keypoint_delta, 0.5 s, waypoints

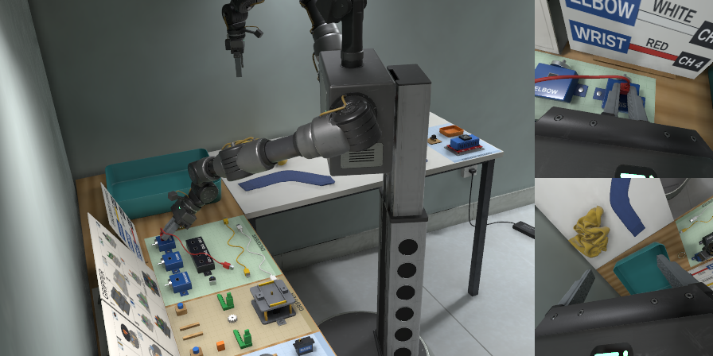R -146 617 2108, 0 100 0, -1 0 -100, 110. L -417 1031 1633, -70 66 -25, -34 0 94, 15. Base. Camera 1074, -3 46 89, 100 7 0

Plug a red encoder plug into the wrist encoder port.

R495501500501500500501500500 L500499500507502486497502513 B500500500
